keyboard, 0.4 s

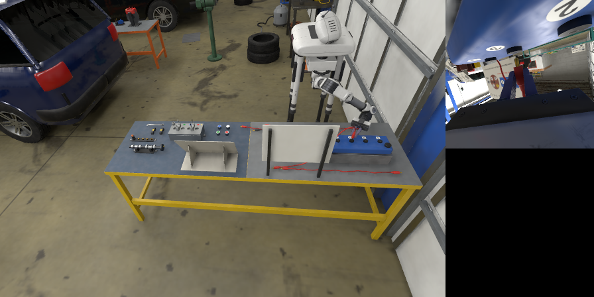R 782 1160 1244, -64 35 -69, 73 0 -68, 16. Base. Camera 1356, -7 69 72, 100 10 0

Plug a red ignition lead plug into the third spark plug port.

> f17 s1 x16
